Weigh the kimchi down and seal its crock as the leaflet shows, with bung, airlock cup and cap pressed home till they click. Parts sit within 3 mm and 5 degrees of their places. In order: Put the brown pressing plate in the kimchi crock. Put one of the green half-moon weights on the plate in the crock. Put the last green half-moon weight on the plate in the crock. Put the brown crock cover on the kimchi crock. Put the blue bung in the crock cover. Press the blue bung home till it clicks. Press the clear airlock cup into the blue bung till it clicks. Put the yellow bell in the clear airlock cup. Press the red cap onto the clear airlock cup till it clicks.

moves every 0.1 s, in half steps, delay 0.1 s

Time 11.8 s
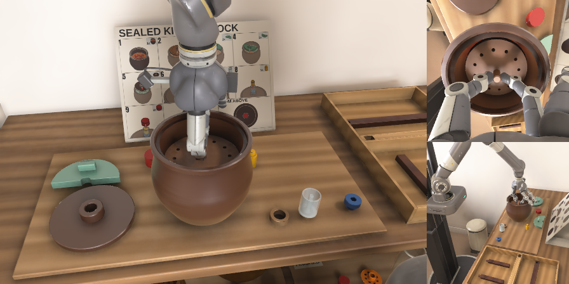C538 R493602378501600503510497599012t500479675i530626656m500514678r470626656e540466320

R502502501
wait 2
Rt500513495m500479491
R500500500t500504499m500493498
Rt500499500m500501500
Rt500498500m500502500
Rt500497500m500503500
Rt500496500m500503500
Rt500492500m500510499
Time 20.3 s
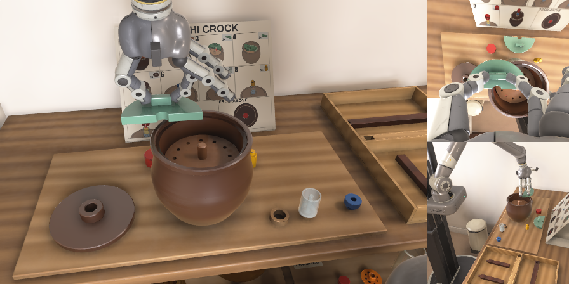C538 R477581389495597526599501514034t500470675i530626655m500527677r470626655e528465302

R578508487
R552510492
R525508497
R507502498
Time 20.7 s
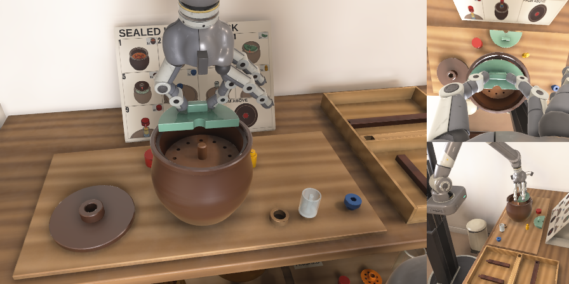C538 R492583387496597526599501514034t500470675i530626655m500527677r470626655e536459300

hold
hold
R500502497501500498500
R498508496504498498500
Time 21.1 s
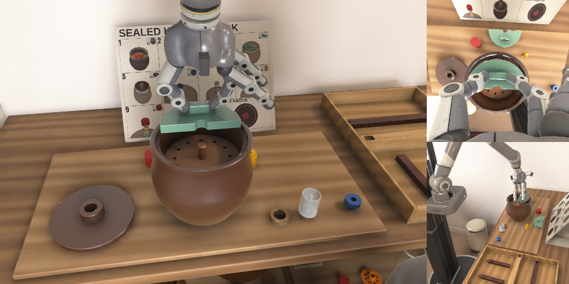C538 R493583387496597526599500514034t500470675i530626655m500527677r470626655e536459300

R500526497
R500542500
R502548501
R500544500
